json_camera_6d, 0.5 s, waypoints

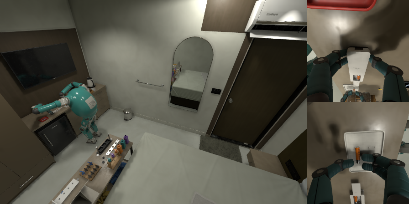R -1668 53 2304, -2 82 57, 93 23 -29, 15, tips 0 -17 130, 12 15 131, -12 16 131. L -1780 198 2091, 10 63 77, -93 -22 30, 44, tips 0 32 145, 12 -30 146, -12 -29 146. Base. Camera 1414, 2 -82 -57
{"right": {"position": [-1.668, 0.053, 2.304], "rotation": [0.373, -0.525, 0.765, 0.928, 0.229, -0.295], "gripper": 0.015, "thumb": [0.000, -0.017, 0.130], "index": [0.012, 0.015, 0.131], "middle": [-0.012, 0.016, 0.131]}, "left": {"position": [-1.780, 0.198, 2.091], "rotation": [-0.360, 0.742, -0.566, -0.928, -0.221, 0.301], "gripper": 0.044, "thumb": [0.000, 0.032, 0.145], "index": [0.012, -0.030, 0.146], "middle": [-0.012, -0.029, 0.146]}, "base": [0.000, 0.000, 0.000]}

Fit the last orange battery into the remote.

{"right": {"position": [-1.668, 0.065, 2.312], "rotation": [0.369, -0.524, 0.767, 0.929, 0.227, -0.292], "gripper": 0.016, "thumb": [0.000, -0.016, 0.130], "index": [0.012, 0.016, 0.131], "middle": [-0.012, 0.016, 0.131]}, "left": {"position": [-1.780, 0.198, 2.091], "rotation": [-0.360, 0.742, -0.566, -0.928, -0.221, 0.301], "gripper": 0.029, "thumb": [0.000, 0.009, 0.139], "index": [0.012, -0.012, 0.141], "middle": [-0.012, -0.011, 0.140]}, "base": [0.000, 0.000, 0.000]}
